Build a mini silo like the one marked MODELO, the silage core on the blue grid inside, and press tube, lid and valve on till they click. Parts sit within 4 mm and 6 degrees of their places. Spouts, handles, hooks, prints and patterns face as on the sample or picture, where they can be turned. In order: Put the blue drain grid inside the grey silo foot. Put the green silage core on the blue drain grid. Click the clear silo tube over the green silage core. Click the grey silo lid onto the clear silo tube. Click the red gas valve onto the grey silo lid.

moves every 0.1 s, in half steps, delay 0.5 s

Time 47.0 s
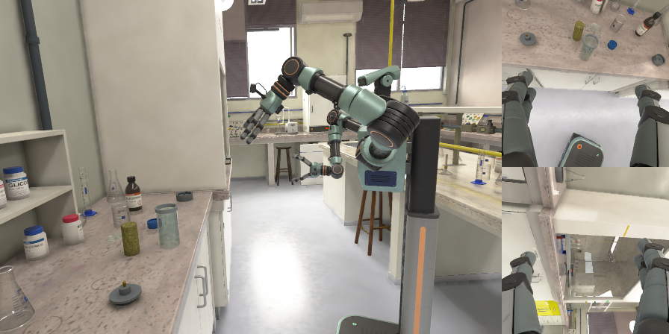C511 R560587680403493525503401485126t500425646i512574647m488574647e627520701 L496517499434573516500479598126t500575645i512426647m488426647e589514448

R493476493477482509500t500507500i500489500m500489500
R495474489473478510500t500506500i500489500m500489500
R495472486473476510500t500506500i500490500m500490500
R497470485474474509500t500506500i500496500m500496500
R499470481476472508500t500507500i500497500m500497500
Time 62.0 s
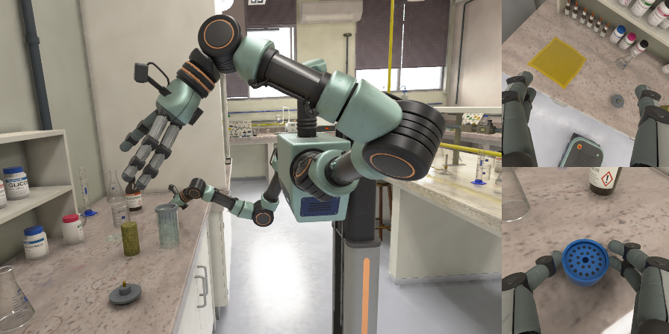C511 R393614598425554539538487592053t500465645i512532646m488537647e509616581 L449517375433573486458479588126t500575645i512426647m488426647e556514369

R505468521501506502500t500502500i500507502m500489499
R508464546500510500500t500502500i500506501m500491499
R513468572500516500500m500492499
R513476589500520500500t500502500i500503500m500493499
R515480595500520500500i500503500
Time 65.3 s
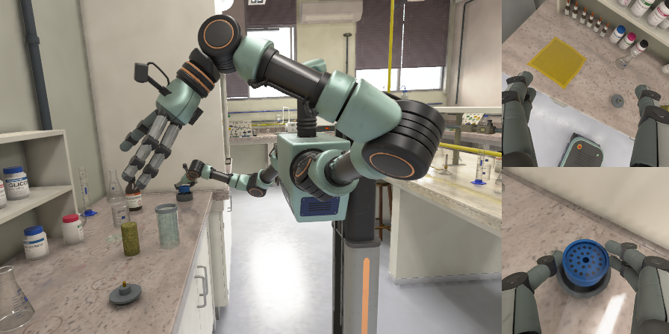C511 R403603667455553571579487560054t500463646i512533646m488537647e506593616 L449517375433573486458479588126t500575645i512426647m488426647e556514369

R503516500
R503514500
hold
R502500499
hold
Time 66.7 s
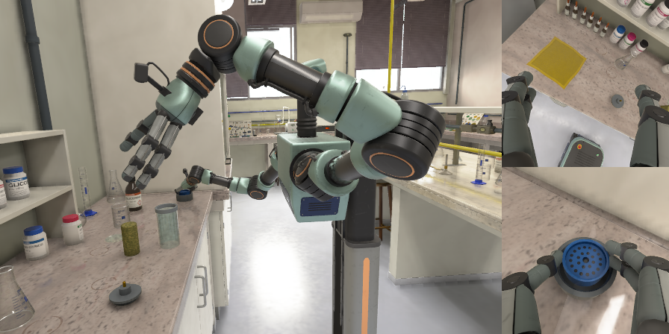C511 R403609668455553572579486560057t500462646i512534646m488538647e506595614 L449517375433573486458479588126t500575645i512426647m488426647e556514369

hold
hold
hold
hold
R503484498
R506472491t500499500i500501501m500501500
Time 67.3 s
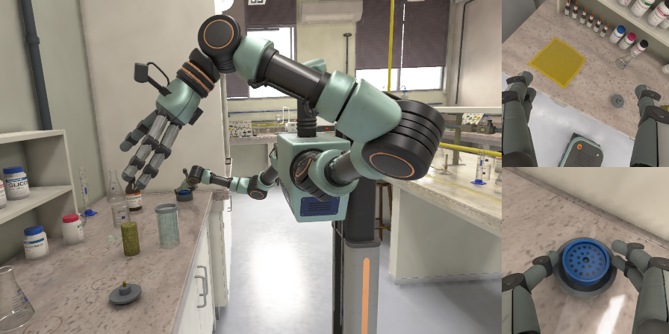C511 R403609668455553572579486560069t500456646i512542646m488543647e506595614 L449517375433573486458479588126t500575645i512426647m488426647e556514369

R507462475500492500500
R506460456500482500500i500501500
R503470439497474500500
R499484427497466500500
R496492424497462500500
R496492424497462500500
R496492424496462501500
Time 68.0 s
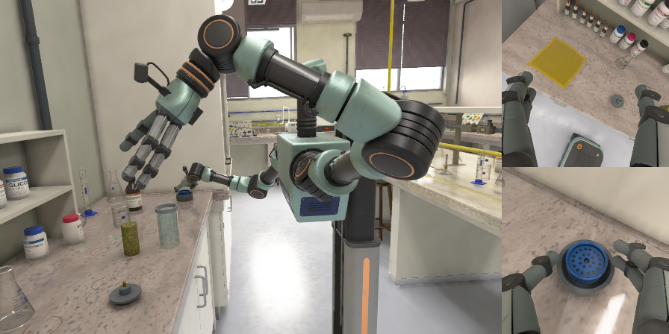C511 R403603664452553570576486563071t500456646i512544647m488543647e509593617 L449517375433573486458479588126t500575645i512426647m488426647e556514369

R495492422496462498500
R495492422496462498500
R495492422497462500500
R495492422497462500500
R495494425496462501500
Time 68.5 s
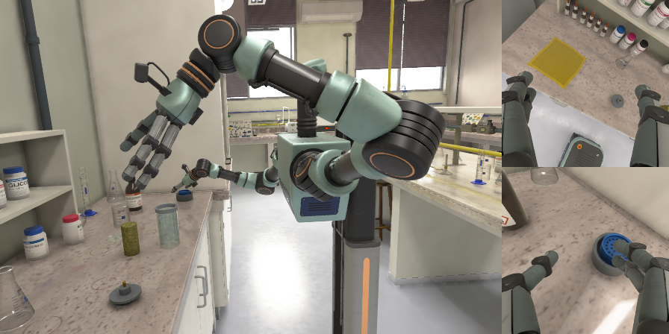C511 R402599644433554550553487584071t500455646i512544647m488543647e518591623 L449517375433573486458479588126t500575645i512426647m488426647e556514369

R495492425496462501500
R495492425497462500500
R495492422497462500500
R494492423497462500500
R492492421497462500500
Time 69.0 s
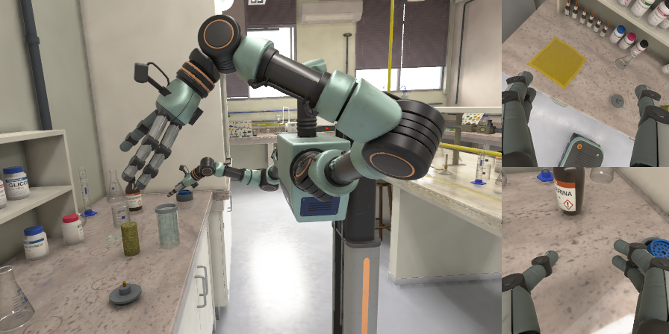C511 R400598619419556520517490598071t500455646i512544647m488543647e521589625 L449517375433573486458479588126t500575645i512426647m488426647e556514369

R494492423496462498500
R495492425496464498500
R494492423497462500500
R493492426497462500500
R494492423497462500500
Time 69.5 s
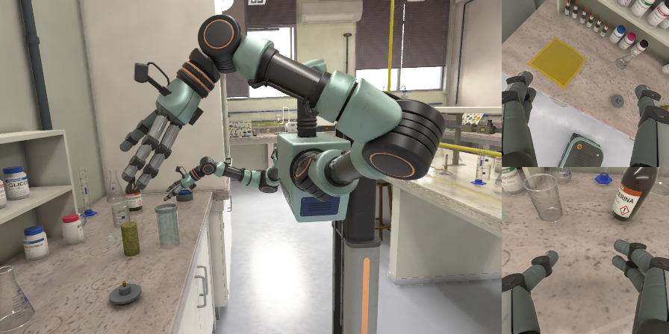C511 R397596598418556490482492598071t500455646i512544647m488543647e517593621 L449517375433573486458479588126t500575645i512426647m488426647e556514369

R493494426497464500500
R492492424497464500500
R492492424497462500500
R492492424497462500500
R491492423497464500500
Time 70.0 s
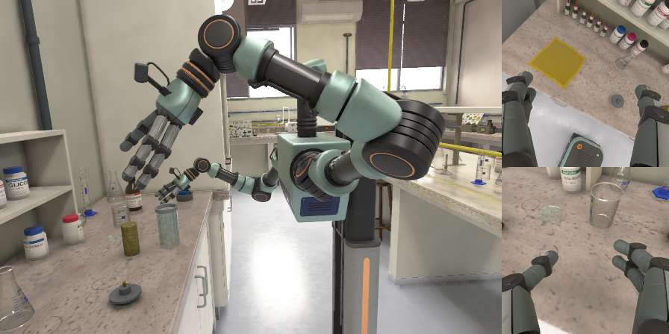C511 R396595578426557463453495588071t500455646i512544647m488544647e507600610 L449517375433573486458479588126t500575645i512426647m488426647e556514369

R492492421497464500500
R492492424497464500500
R491492423497462500500
R491492423497462500500
R492492424497464500500
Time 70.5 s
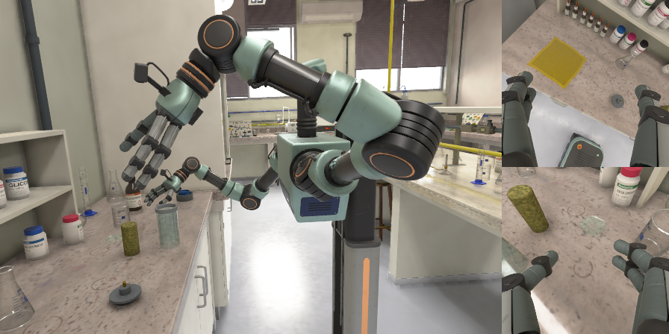C511 R393593557444556439425497566071t500455646i512544647m488544647e493602593 L449517375433573486458479588126t500575645i512426647m488426647e556514369

R493492426497464500500
R493492429497466500500
R496494446499474498500
R499496464500482500500
R501496484
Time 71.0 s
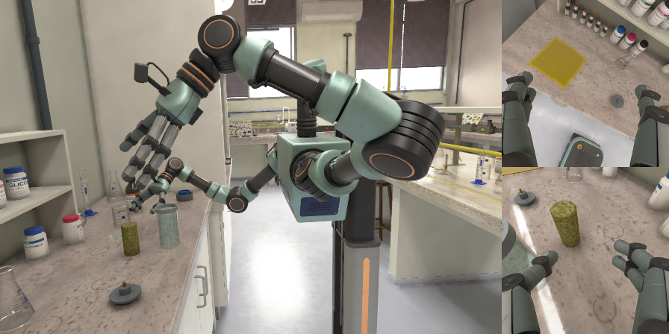C511 R391592535469554422407499537071t500455646i512544647m488544647e479596576 L449517375433573486458479588126t500575645i512426647m488426647e556514369

hold
R502498503
hold
hold
hold
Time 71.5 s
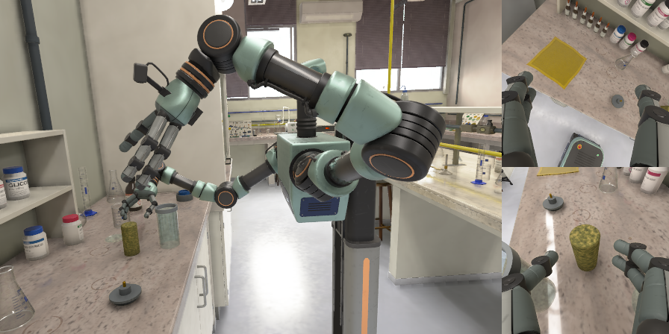C511 R390591519489553416401500513071t500455646i512544647m488544647e471588567 L449517374433573486458479588126t500575645i512426647m488426647e556514369

R502498503
R502498506
hold
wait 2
R499504496500496500500
R496510488497492500500
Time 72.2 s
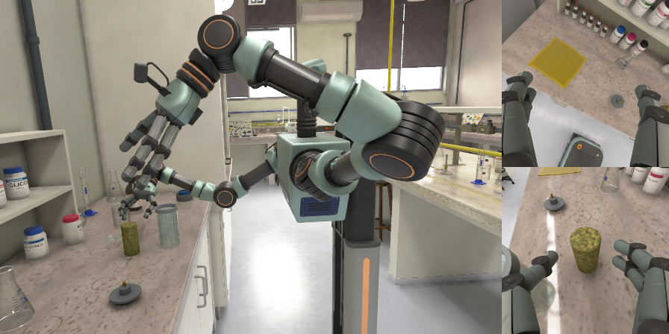C511 R390591519489553416401500513071t500455646i512544647m488544647e471588567 L449517375433573486458479588126t500575645i512426647m488426647e556514369

R492518476498490501500
R492526469500488500500t500504500i500496500m500496500
R495528466500490500500t500503500i500498500m500498500
R500526470t500507499i500495500m500495499
R505520476t500506500i500493500m500494500
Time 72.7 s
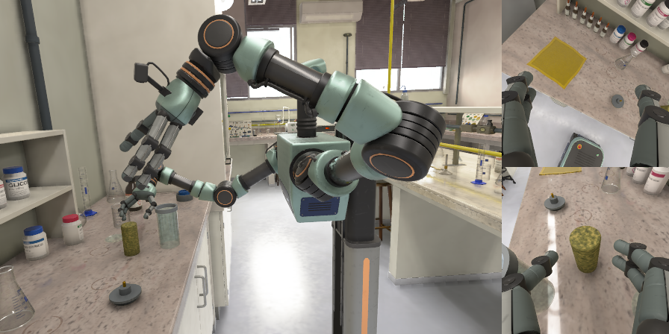C511 R389592518491553415401500511071t500455646i512544647m488544647e470587566 L449517375433573486458479588126t500575645i512426647m488426647e556514369

R505514484t500512500i500488500m500488500
R503506493t500501500i500499500m500499500
R503502500t500506499i500496499m500495499
Rt500511497i500492498m500492498
Rt500515497i500489498m500489498
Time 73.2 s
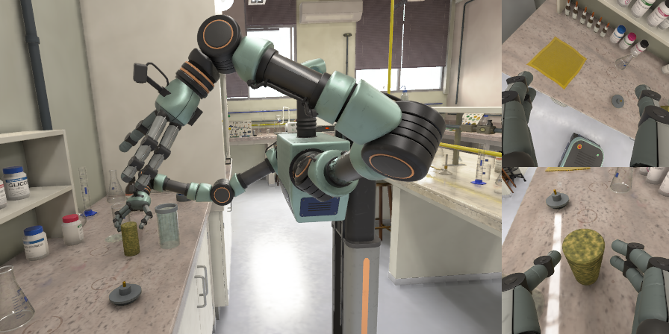C511 R388599510497552415400500504060t500462645i512539647m488539647e468585561 L449517374433573486458479588126t500575645i512426647m488426647e556514369

hold
Ri500490499m500489498
hold
hold
R502496503t500513497
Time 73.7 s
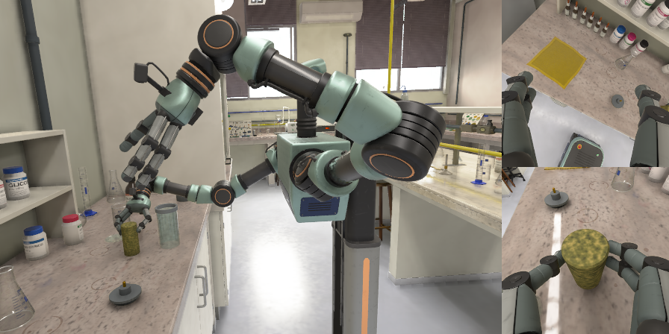C511 R388600509496552415400500504046t500469645i512532646m488532646e468585560 L449517375433573486458479588126t500575645i512426647m488426647e556514369

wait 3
R497486502
R492472506500502500500
R492460523500510500500
R496454545500520500500
R505460568500528500500
R511466583498536501500
R515472585498538501500
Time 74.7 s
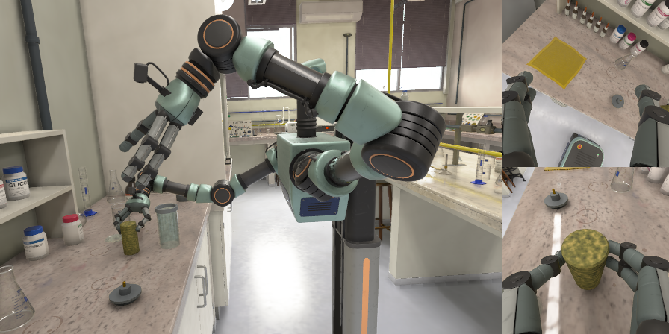C511 R387597510495552415400500506046t500469645i512532646m488532646e467583560 L449517374433573486458479588126t500575645i512426647m488426647e556514369

R515472585500538500500
R512472585500538500500
R513472582498538501500
R514474584498538501500
R514474584500538500500
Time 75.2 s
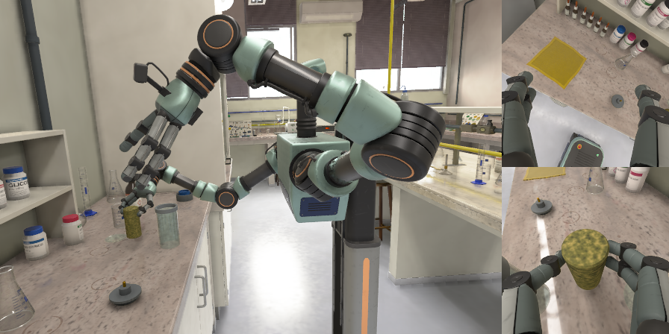C511 R387588529470552420406500535046t500469645i512532646m488532646e474592572 L449517375433573486458479588126t500575645i512426647m488426647e556514369

R513476587499538498500
R512478585500538500500
R514482584500538500500
R514486584500538500500
R515488585500538500500
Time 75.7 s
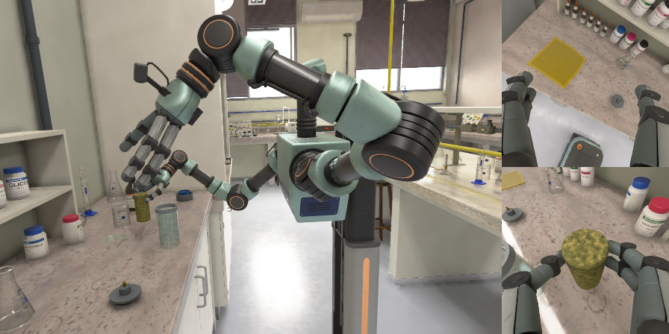C511 R389582550446552434422500563046t500469645i512532646m488532646e485598589 L449517375433573486458479588126t500575645i512426647m488426647e556514369

R514492584500538500500
R512494585500540500500
R513498582500538500500
R514500584500538500500
R515502585500540500500
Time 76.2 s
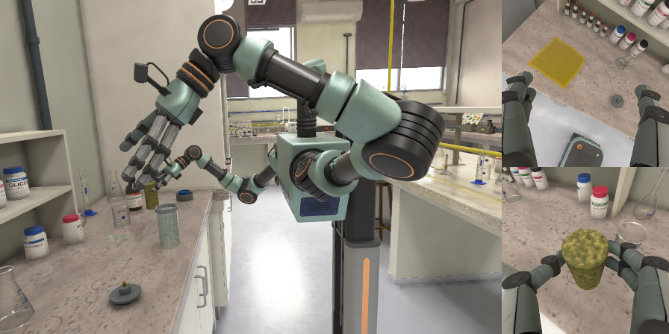C511 R392577575425553460453500588046t500469645i512532646m488532646e497595607 L449517375433573486458479588126t500575645i512426647m488426647e556514369

R515504585500540500500
R514506584500538500500
R512508585500538500500
R513508587500540500500
R514508584500538500500
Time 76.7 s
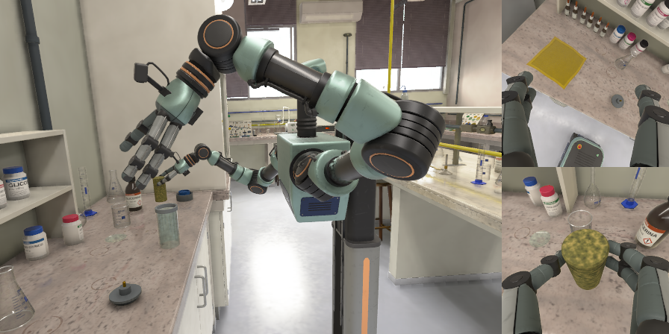C511 R395578599416553489487501599046t500469645i512532646m488532646e510588622 L449517375433573486458479588126t500575645i512426647m488426647e556514369

R514508584500538500500
R513506587500540500500
R514506584501540502500
R513506582503538500500
R512508585502538499500
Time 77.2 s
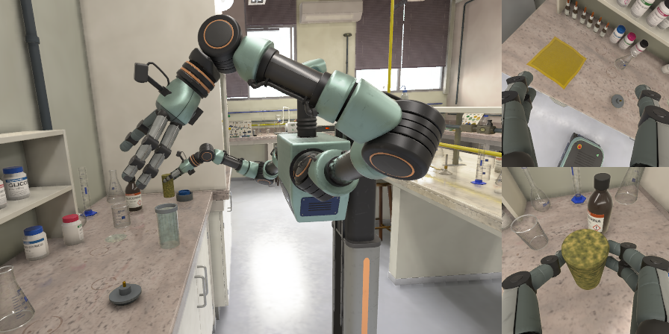C511 R397580620417553516519501598046t500469645i512532646m488532646e517580629 L449517375433573486458479588126t500575645i512426647m488426647e556514369

R512508585500540500500
R513506582500538500500
R513506582500538500500
R512506578500536500500
R509504560500528500500
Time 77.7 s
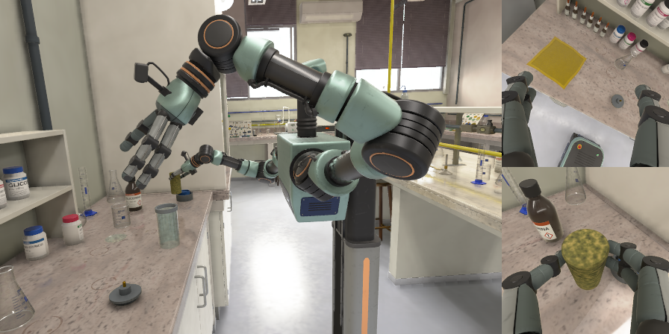C511 R401583644428553545553500585046t500469645i512532646m488532646e516581629 L449517375433573486458479588126t500575645i512426647m488426647e556514369

R507500537501518502500
R505498516501510502500
hold
hold
hold
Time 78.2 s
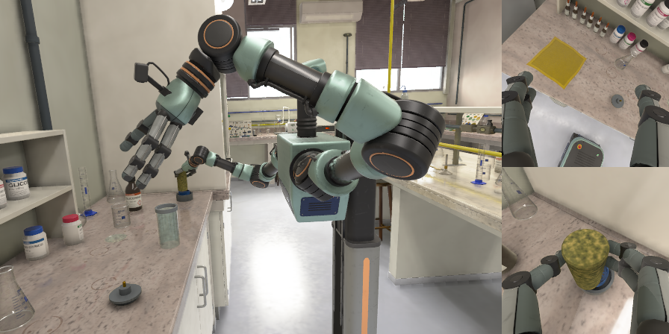C511 R403585666446553565578501563046t500469645i512532646m488532646e509584624 L449517375433573486458479588126t500575645i512426647m488426647e556514369

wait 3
R503498498
hold
R502496499
R502496499
hold
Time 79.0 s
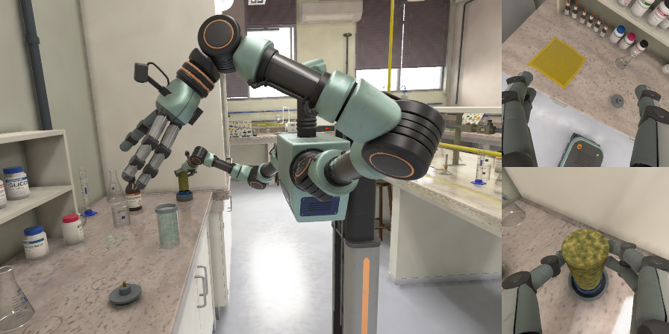C511 R404586667448553567579501561046t500469645i512532646m488532646e507585623 L449517375433573486458479588126t500575645i512426647m488426647e556514369

R502498499502500499500
R501502502
R501506502503500500500
R501510502
R503512500
R503510500
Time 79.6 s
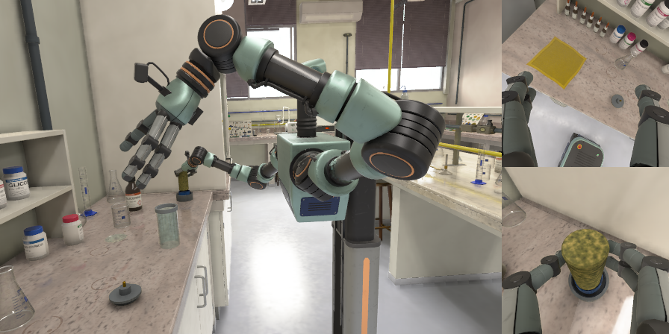C511 R403586667448553567579501561046t500469645i512532646m488532646e507585623 L449517375433573486458479588126t500575645i512426647m488426647e556514369

R502506499
R503502498
hold
hold
hold
